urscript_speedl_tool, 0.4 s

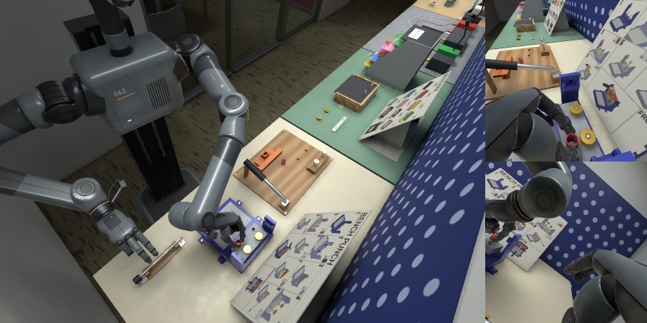R -267 735 223, 37 87 -33, 65 -50 -58, 96, tips 17 -13 122, 29 106 123, 6 107 125, -13 40 67. L 12 789 262, 34 84 -42, -63 -13 -77, 5, tips 16 -31 123, 25 -60 125, 6 -45 63, -14 -43 57. Base. Camera 874, 3 80 59, 100 -4 0

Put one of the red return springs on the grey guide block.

speedl(in_tool([0.000, 0.000, 0.000, 0.00, 0.00, 0.00]), a=5) # right
rq_move(0) # right
set_thumb([0.000, 0.000, 0.000]) # right
set_index([0.000, 0.000, 0.000]) # right
set_middle([0.000, 0.000, 0.000]) # right
set_ring([0.000, 0.000, 0.000]) # right
speedl(in_tool([-0.003, 0.003, 0.005, 0.01, 0.00, 0.00]), a=5) # left
rq_move(255) # left
set_thumb([0.000, 0.000, 0.000]) # left
set_index([0.000, 0.000, 0.000]) # left
set_middle([0.000, 0.000, 0.000]) # left
set_ring([0.000, 0.000, 0.000]) # left
set_base([0.000, 0.000, 0.000])
